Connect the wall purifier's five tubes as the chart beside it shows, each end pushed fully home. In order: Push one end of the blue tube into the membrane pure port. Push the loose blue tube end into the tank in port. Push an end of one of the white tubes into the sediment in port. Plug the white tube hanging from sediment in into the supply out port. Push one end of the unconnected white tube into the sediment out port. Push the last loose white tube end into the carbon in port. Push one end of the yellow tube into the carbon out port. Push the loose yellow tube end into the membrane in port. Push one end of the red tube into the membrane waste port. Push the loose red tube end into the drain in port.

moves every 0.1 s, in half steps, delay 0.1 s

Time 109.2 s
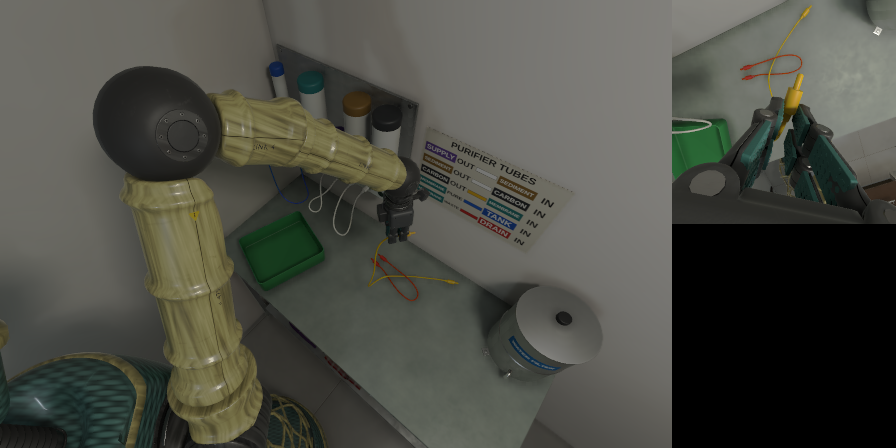C555 R526684374505600501518501402013e447551320

R477394502500482500500
R478394499500482500500e441480456
R479394498499482503500e428492475
R478394501498484501500e423500488
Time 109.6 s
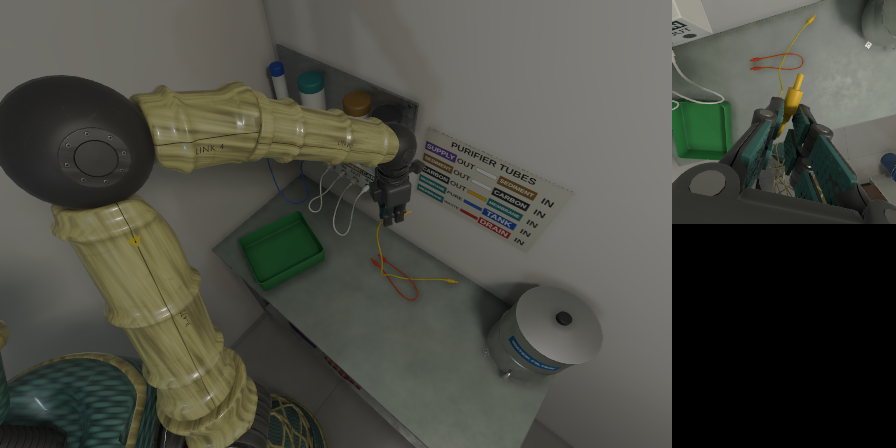C555 R522661373504600502531501405013e434546310

R477394503500484500500e436498478
R477394502500482500500e460490463
R479394498500482500500e475486454
R481394497501482502500e483486453
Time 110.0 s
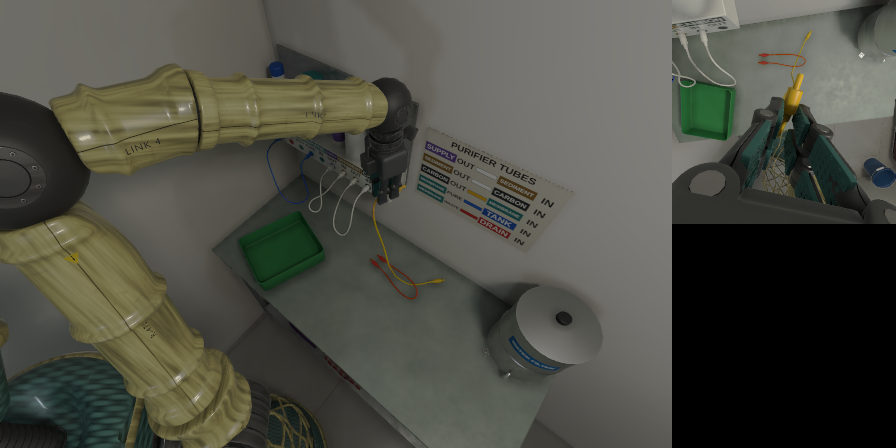C555 R517638373505600503543500410013e423544302

R480404500499482503500
R481414502498486501500
R486432502500490500500
R491456500500492500500
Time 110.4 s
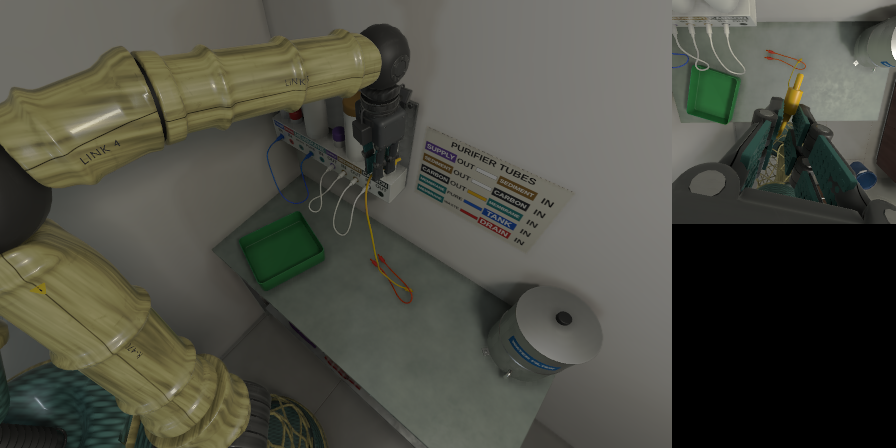C555 R513620373504600503553500415013e421542294

R495476498
hold
hold
hold
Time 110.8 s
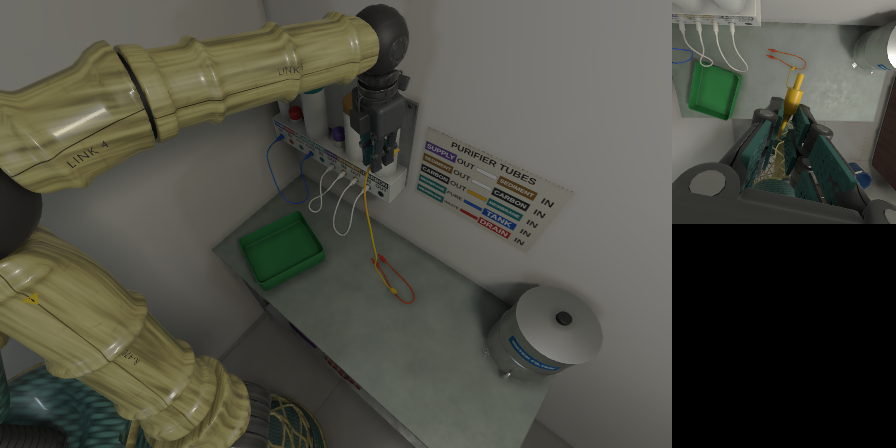C555 R513617373504600503554500416013e421542293

hold
hold
hold
hold
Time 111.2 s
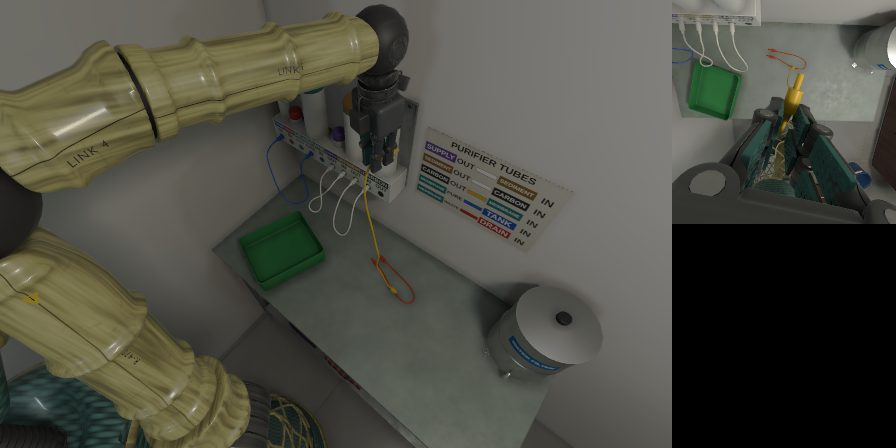C555 R513617373504600503554500416013e421542293

hold
hold
hold
hold
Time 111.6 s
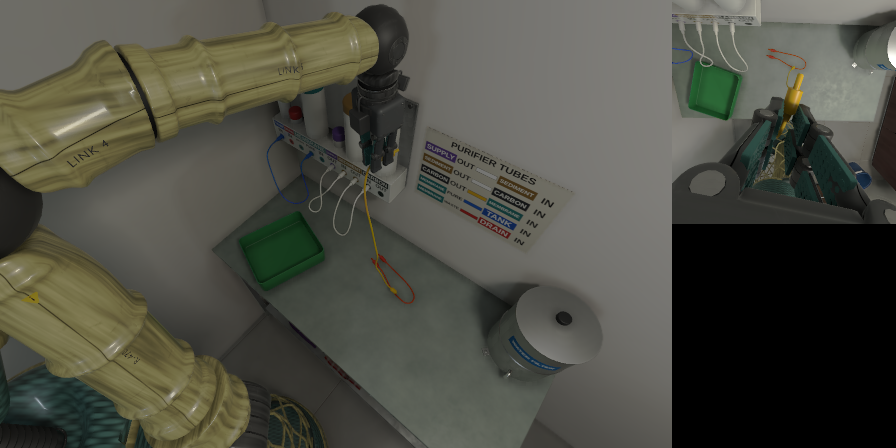C555 R513617373504600503554500416013e421542293

hold
hold
R498488496499498503500e498502505
R495474489497498508500e497504512
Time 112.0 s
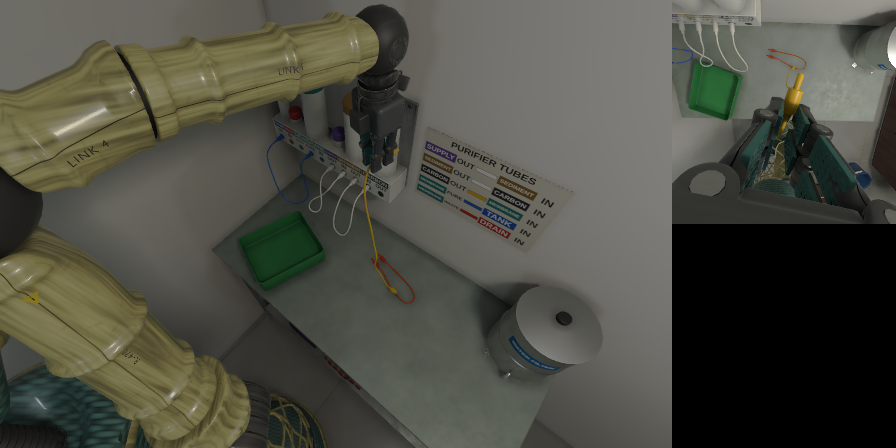C555 R513616373503600502555500416013e421542293

R490456478491496515500e491508524
R486444463485494520500e491510528
R474456441483492525500e499502507
R466484428481490526500e494502501
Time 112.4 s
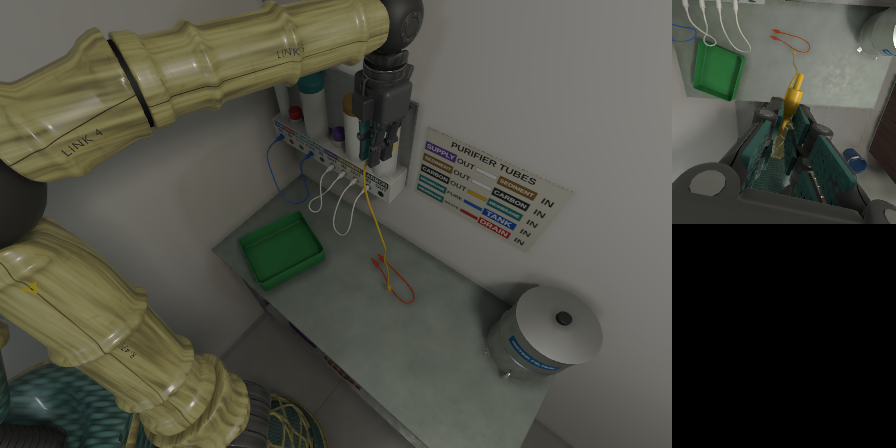C555 R509606365490599493558500418013e419544296

R470532441487490519500e479508516
R478578470493492510500e480510524
R486604504498492501500e490510526
R497608523500494496500
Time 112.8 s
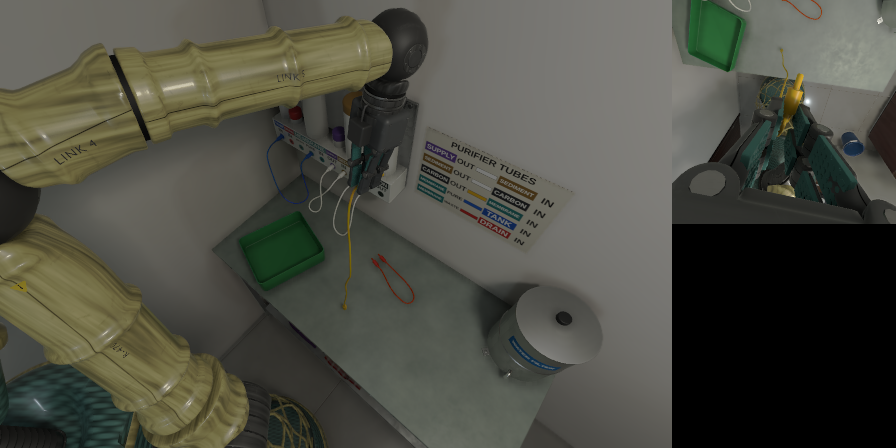C555 R505620358482598487563501422013e416545300

R502604530504494494500
R503602531508494492500
R502602534507494490500e504512538
R502600539507496490500e505516546
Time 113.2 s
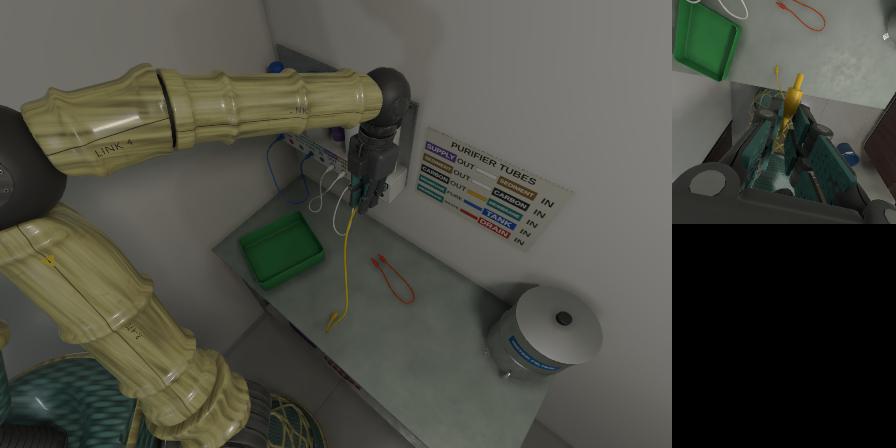C555 R505643364488599489567500425013e417548308

R501598548508496492500e510518548
R501596552509496491500e515518548
R503592556509494491500e515520550
R502588560509494491500
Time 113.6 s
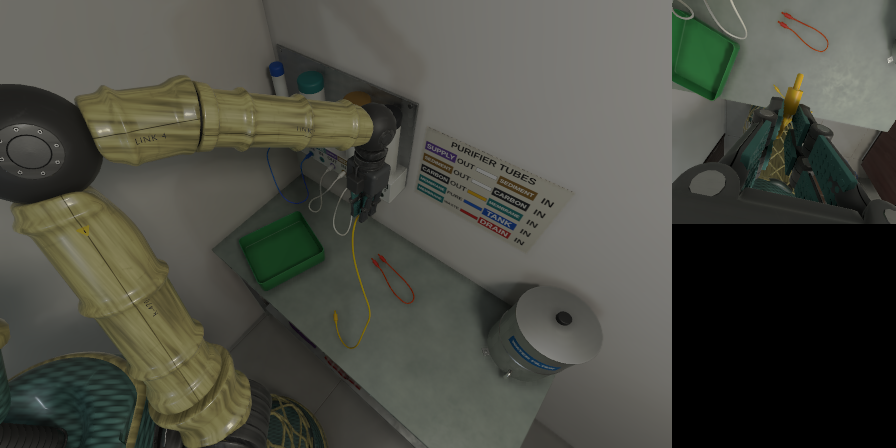C555 R506664375493600494569500428013e420552320

R501586567509496491500
R502584569509496491500
R502584569509496491500
R502584569509496491500
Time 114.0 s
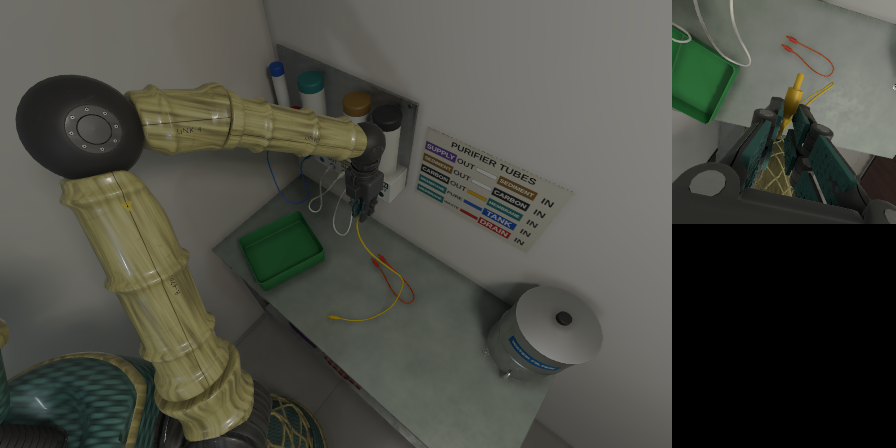C555 R506683390499600499572500430013e426558332

R502584569509494491500e536530552
R505582570509494491500e538534551
R510574561508496494500
R515564550505498496500
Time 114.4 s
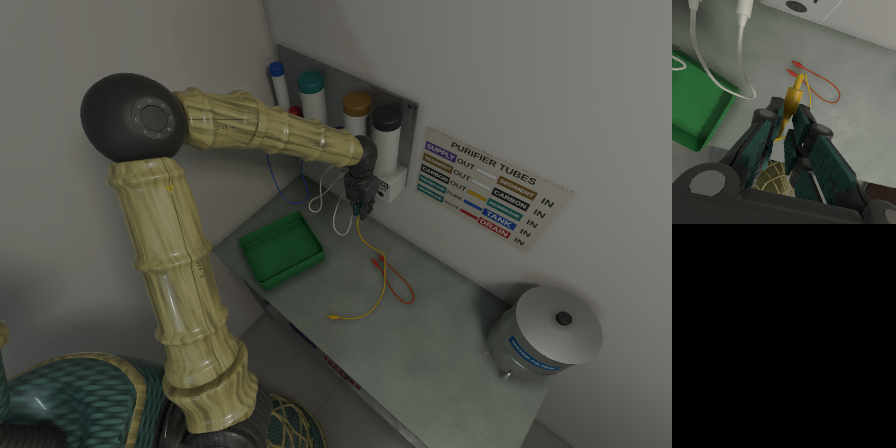C555 R507700404504600504574500433013e433566344

R515544535
R513528519
R506510508
R500502500502500499500
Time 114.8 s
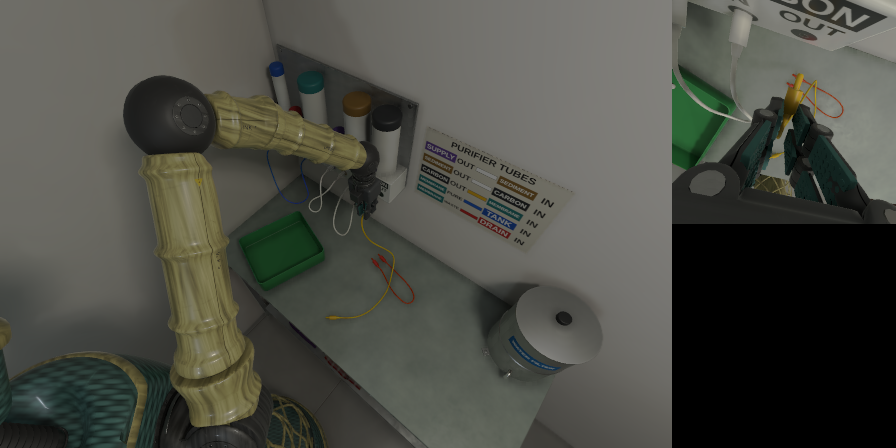C555 R510708409505600505574500433013e437570349

hold
hold
hold
hold
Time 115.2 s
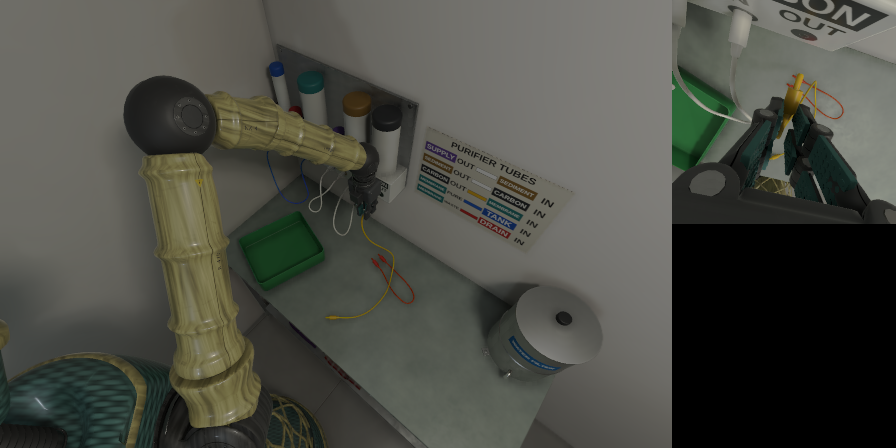C555 R510708409505600506574500433013e437570349

R504498509
R507498521
R513500529500502500500
R517500534
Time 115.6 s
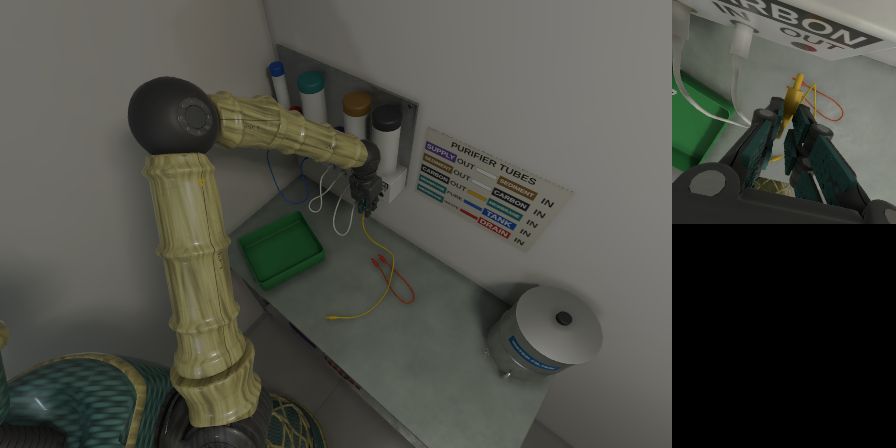C555 R511707413505600505574500433013e438572351

R519500529
R518498521
R518498516
R520498520
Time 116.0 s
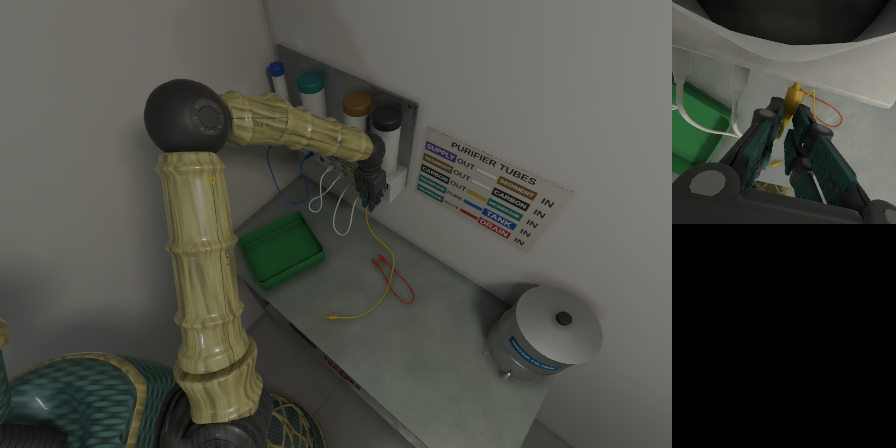C555 R515708418504600505574500433013e441575354

R520498522
R521500523
R521500523
hold
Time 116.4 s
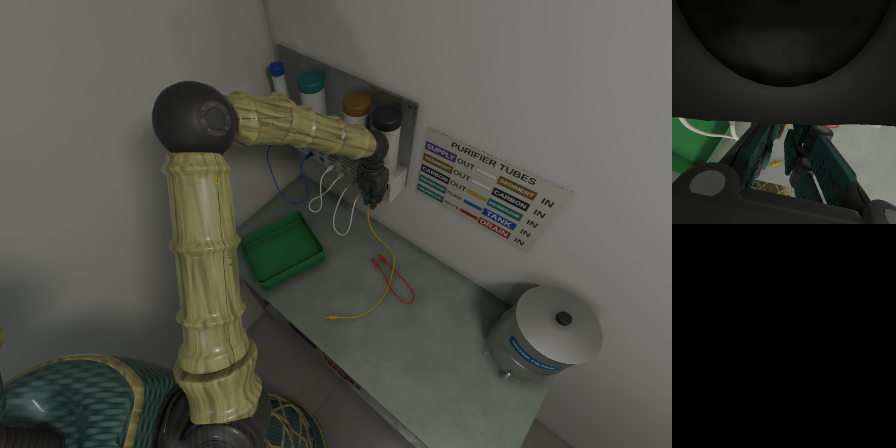C555 R516707419503600503574500433013e443576356

hold
R509500509e490496498
R501500502e483492492
R500500500
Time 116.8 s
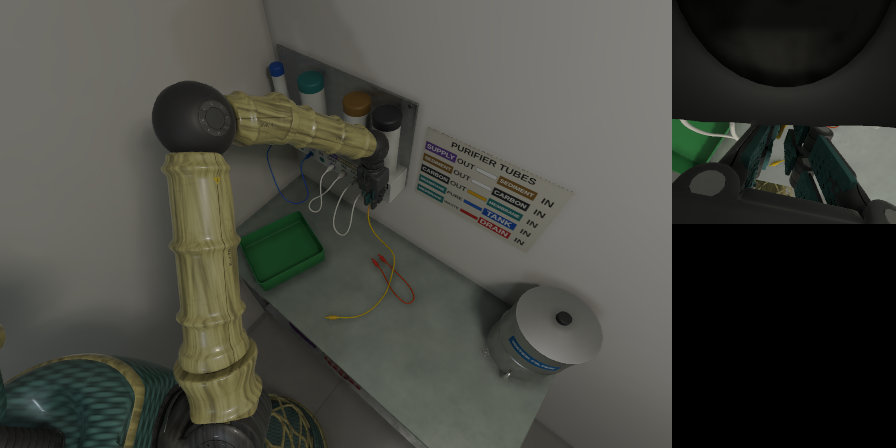C555 R516707419504600504574500433013e442576355

hold
R500498500
R498498501
R498498501502500499517
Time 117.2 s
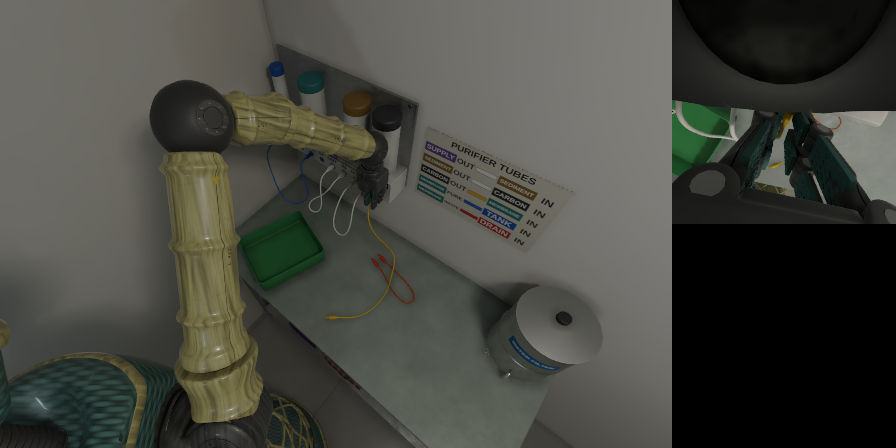C555 R516708419504600505574500433013e441576355

R499498503
hold
R496490495
R492478486
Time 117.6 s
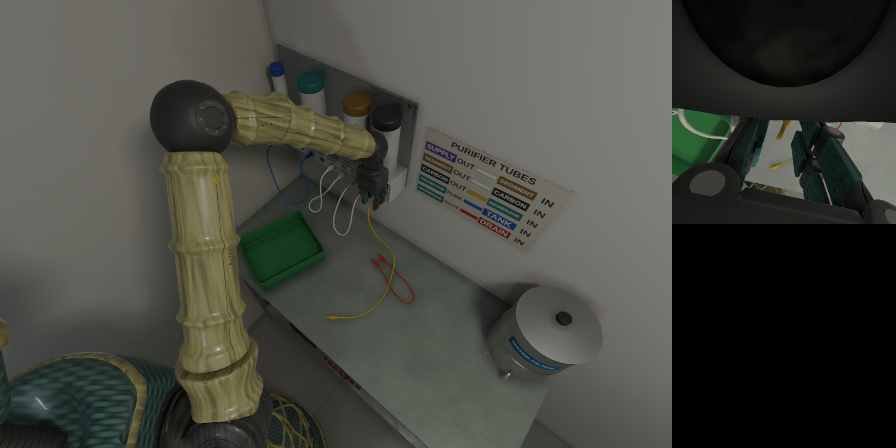C555 R516707419504600505574500433030e441575354

R483466471499494498500
R472464456500484500500
R469482446500474500500
R474506441500466500500
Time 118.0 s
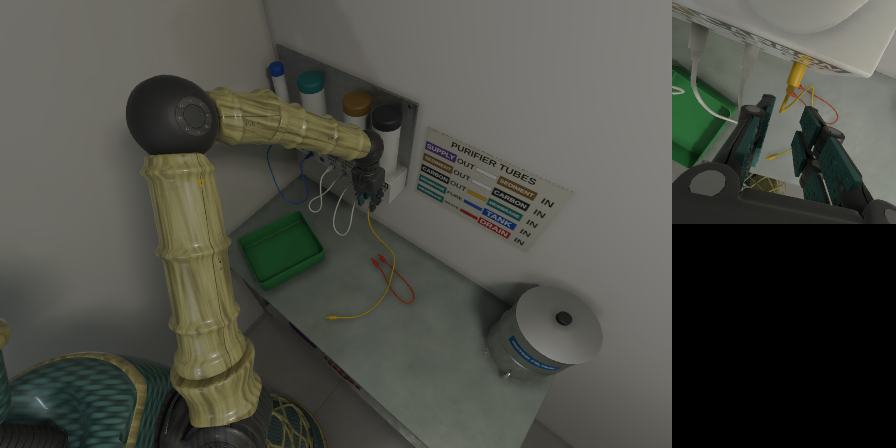C555 R511701410504600506581500441030e439567345

R479522442498462501500
R478524444498462501500e531472462
R477524447498462501500e530476465
R475522448498460501500e536478467
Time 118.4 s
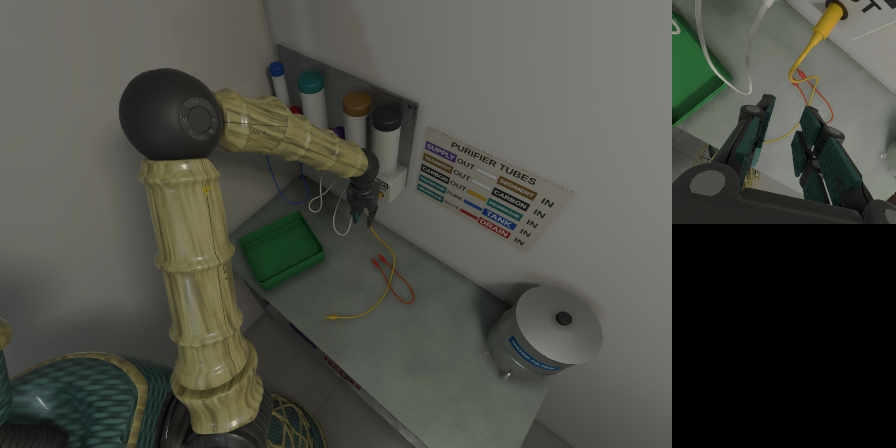C555 R506706398502600507594500467030e446561337

R475524452498460501500
R476526456498462501500
R479528461500462500500
R478528464500462500500
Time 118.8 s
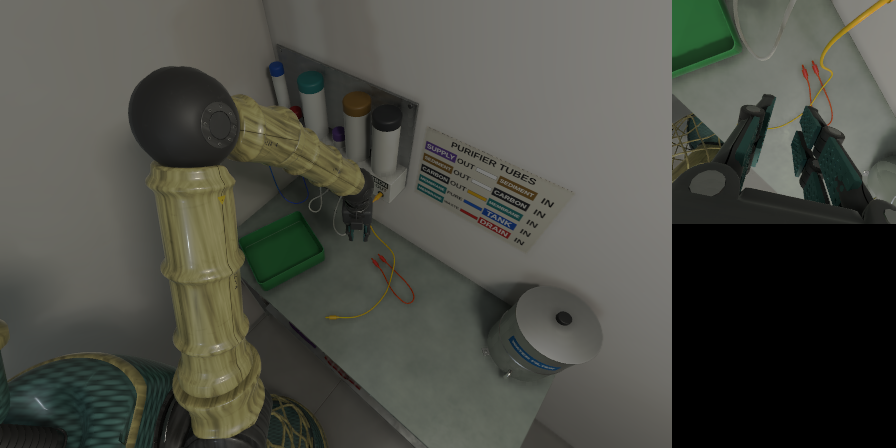C555 R501712389500600507600500496030e455557330

R478528466498462501500
R478530470498462501500
R479532477500462500500
R480534480500460500500
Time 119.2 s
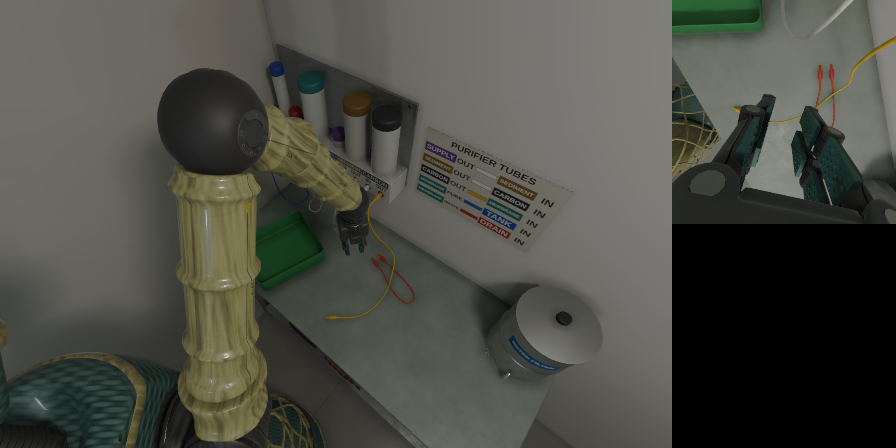C555 R497718382499600507597500524030e464557328

R481536482498460501500
R482538484497462499500
R480544485499462498500
R480546480500462500500
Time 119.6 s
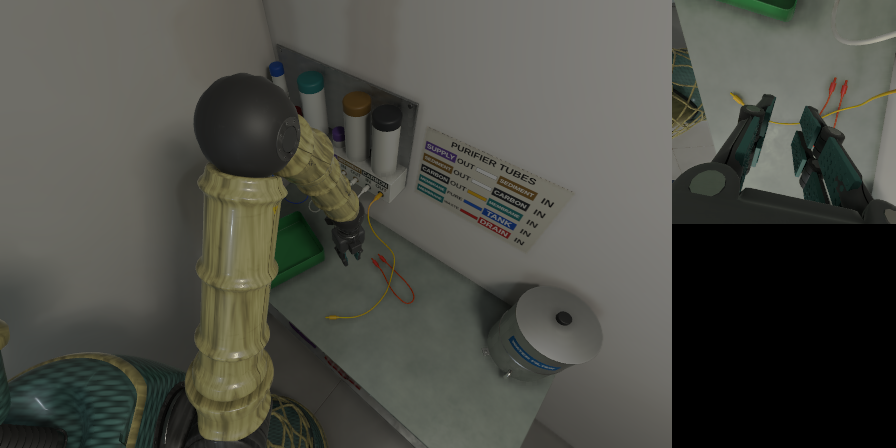C555 R493727379498600505586500552030e472561330

R483548477500462500500
R486552473500462500500
R485558472500462500500
R485558472500462500500
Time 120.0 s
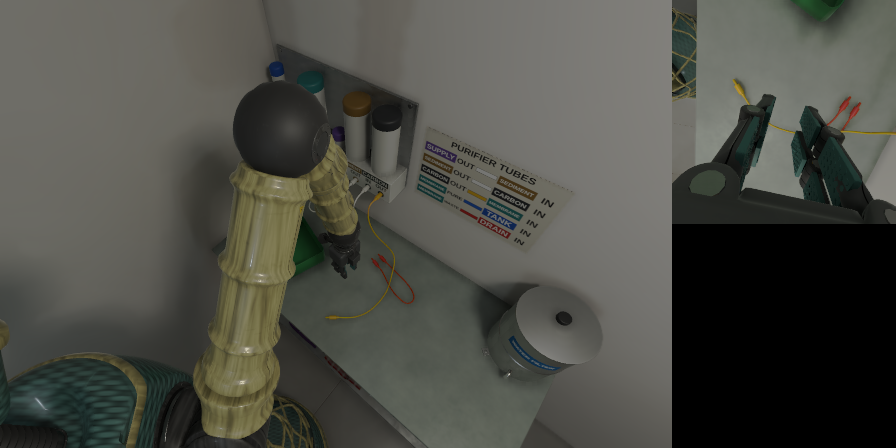C555 R490739373496600504567500574030e481567335

R486560469500462500500
R487564466500460500500
R486566464499460498500
R486568464499462498500
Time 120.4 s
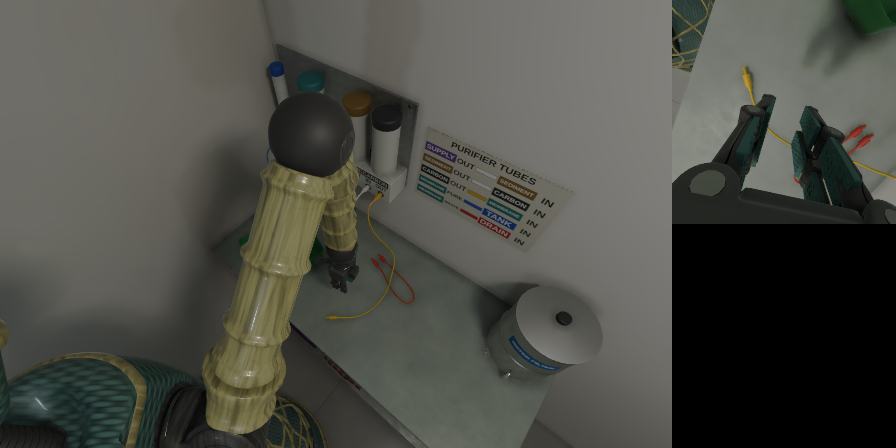C555 R487753366496600502543500590030e487577344

R488570462500462500500
R489570459500462500500
R492564462500466500500
R492556466500470500500
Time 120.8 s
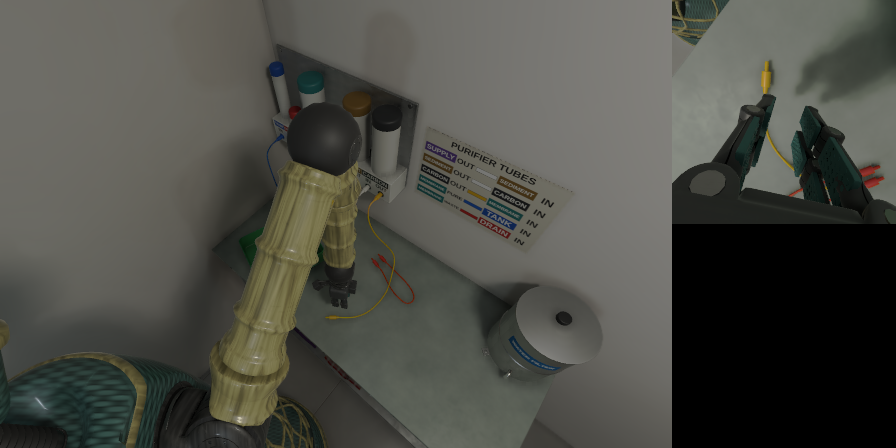C555 R485768358496600501516500599030e489590355

R493542475500478500500
R495526485500488500500
R497510493500494500500
hold
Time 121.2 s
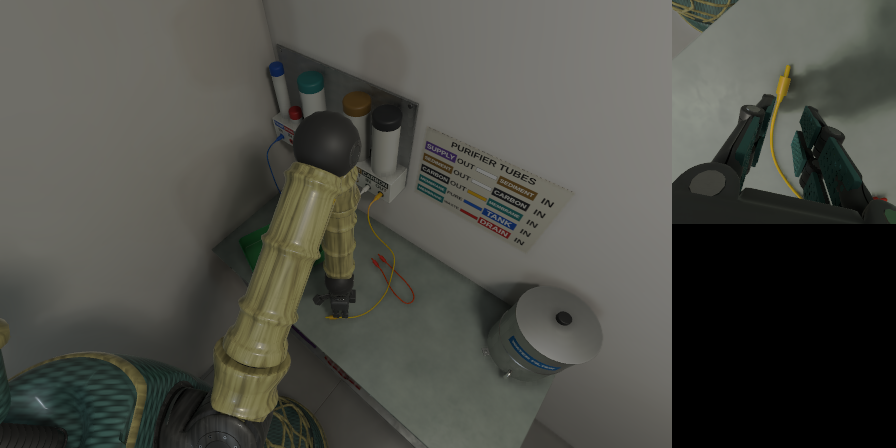C555 R484774354495600501505500600030e489597360

hold
hold
R499508498
R498518496e501520513
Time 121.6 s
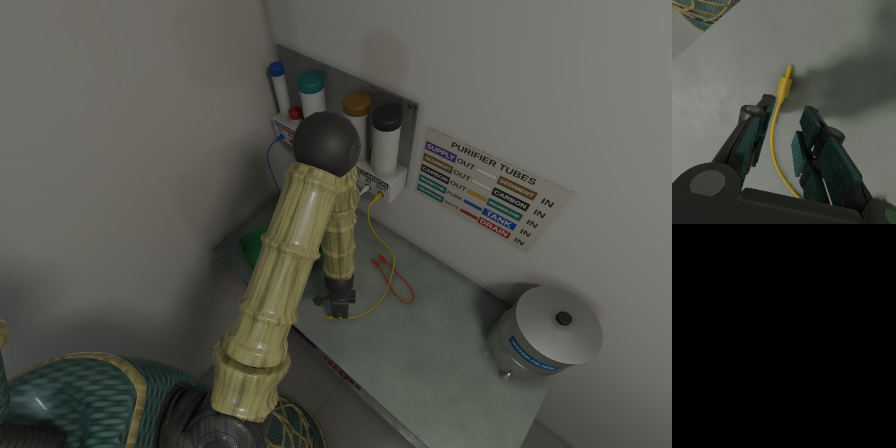C555 R484775354495600501505500600030e489597361

R496532495499498498500e498534525
R493542494e495546533
R494542496
R496538495
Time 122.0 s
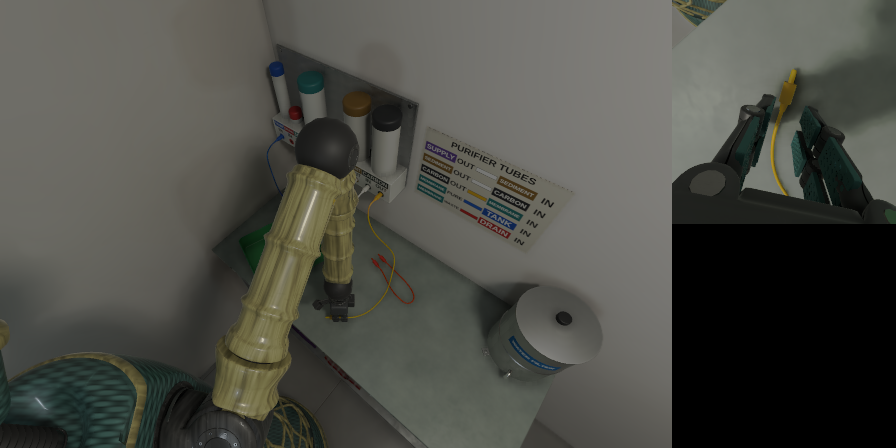C555 R483783353496600500504500600030e488606367

R498528496
R498520496
R499510498
hold
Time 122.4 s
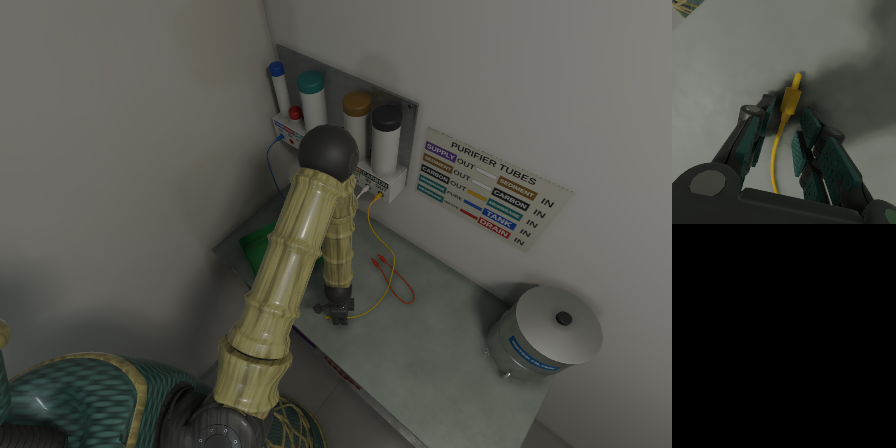C555 R483787353496600500504500600030e488611370

hold
R500504500500500500490
R500504500500500500490
R498504501499500503490
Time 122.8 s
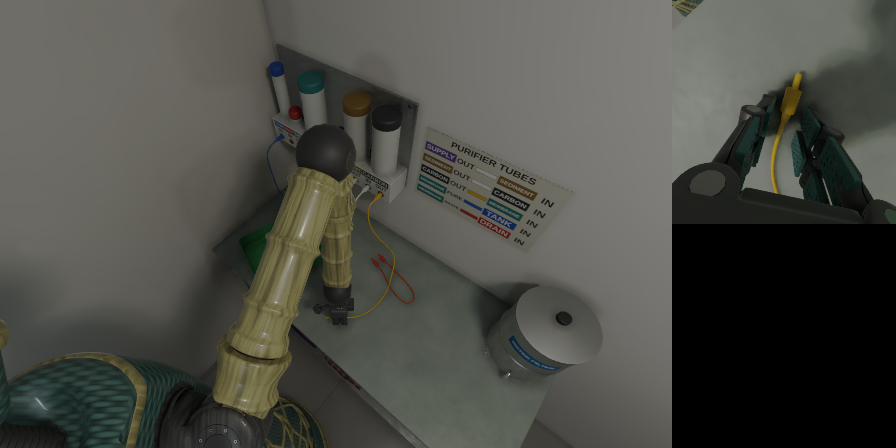C555 R483787353497600501504500600020e487611370

R498504501499500503480
R499504498
hold
hold
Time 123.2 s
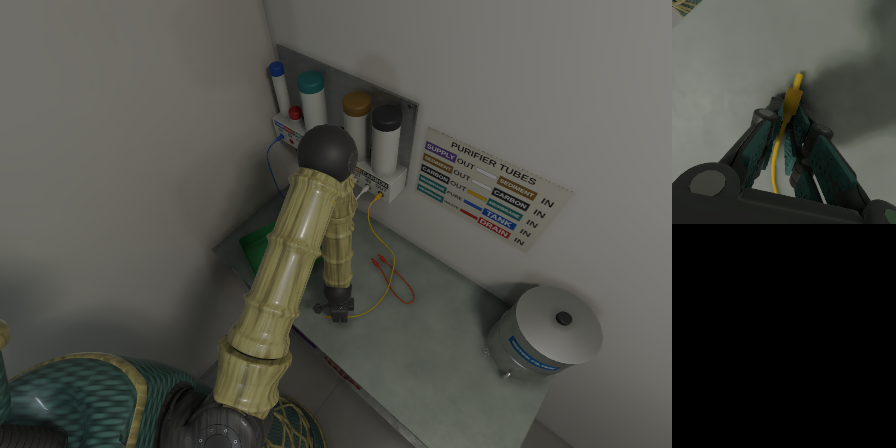C555 R483787353496600500504500600013e488611370

hold
R499496498
R499486498
R498466505500504500500
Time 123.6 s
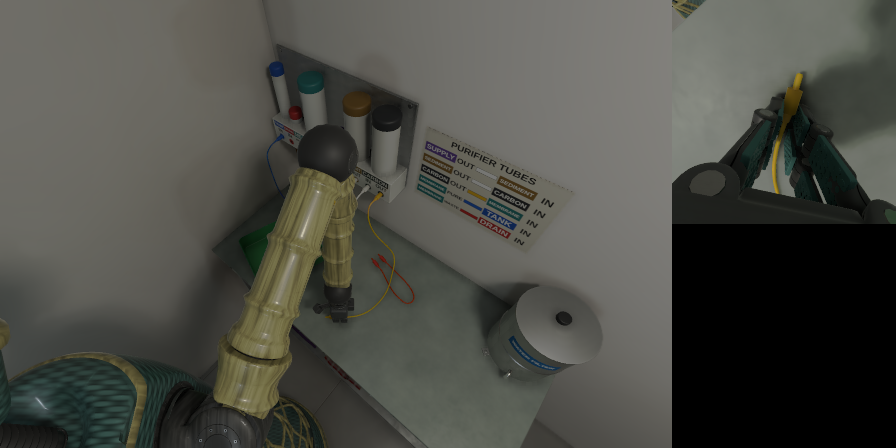C555 R483786353496600500504500600013e489610369

R493444514500512500500
R487438525500520500500
R485448540500530500500
R482460549500536500500
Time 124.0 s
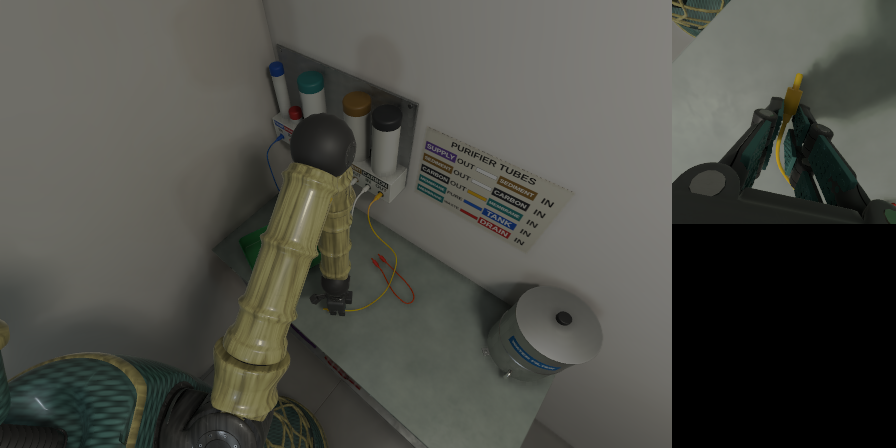C555 R481775358496600501518500598013e486597362

R483462551500538500500
R482462549500538500500
R482460547500538500500
R481458550502538499500
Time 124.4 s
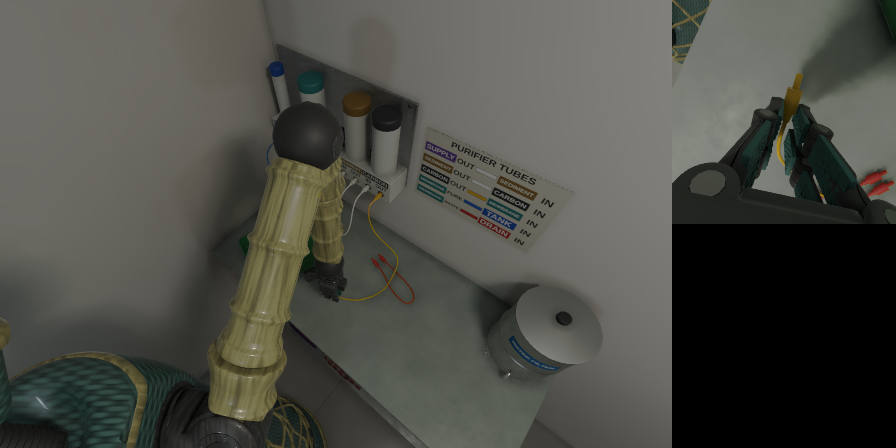C555 R477766369496600502545500589013e480589359

R481458550502538499500
R481458552501536502500
R481458552501536502500
R481454552500538500500
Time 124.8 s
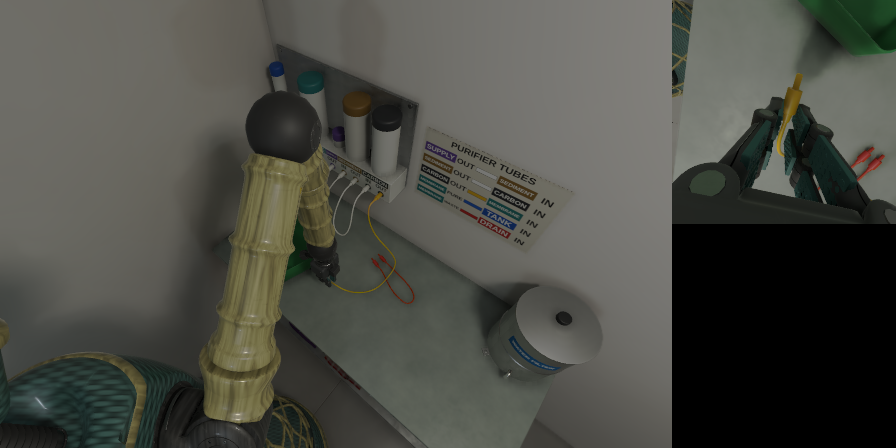C555 R473757380497600503568500573013e472582355

R481454550500538500500
R480450553502536499500
R480448553502536499500
R479442557500538500500e422472486
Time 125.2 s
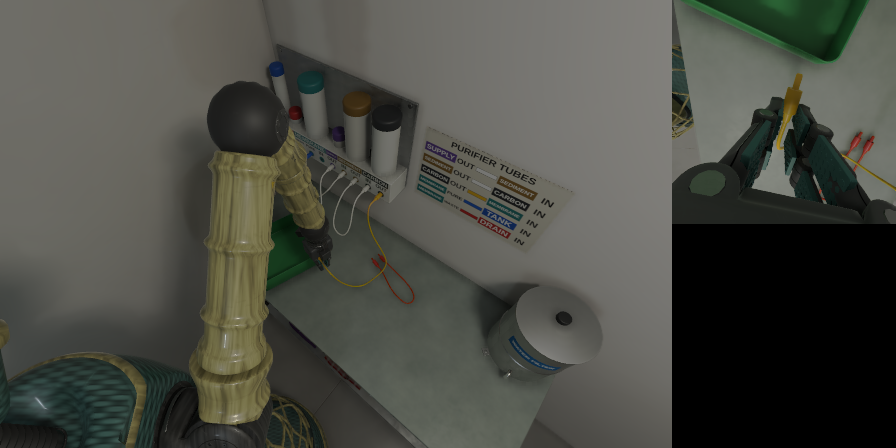C555 R469747391498600504586499551013e458575352

R477438558500538500500e415474485
R474434560502538499500e414476483
R474428564503538501500e412478480
R477430562501536502500e412486484
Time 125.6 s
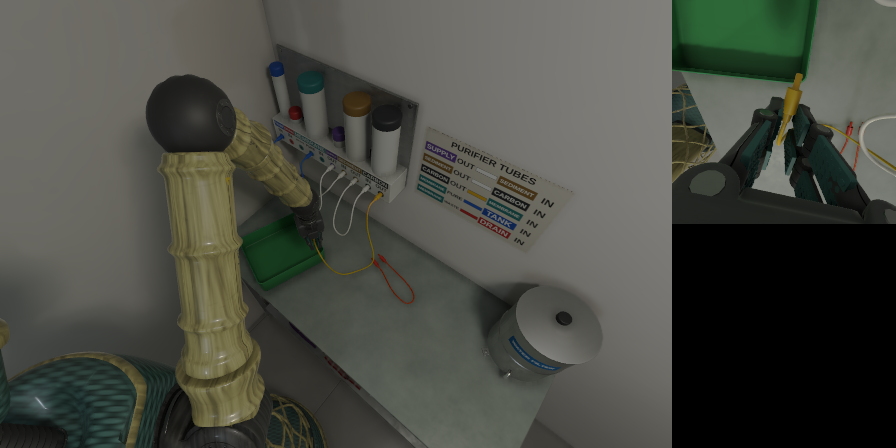C555 R463732404499600505597499524013e439569349

R482438563500536500500e419496490
R486446563502538499500e426502496
R490452561502538499500
R492454560500536500500
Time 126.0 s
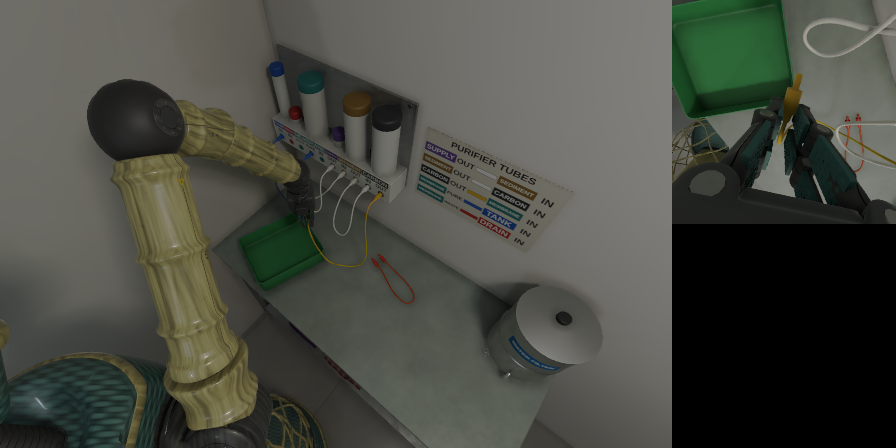C555 R460720418501600506600499497013e423570347

R492458560500536500500
R494462562502538499500
R495464559502538499500
R495464559503536501500e483516512
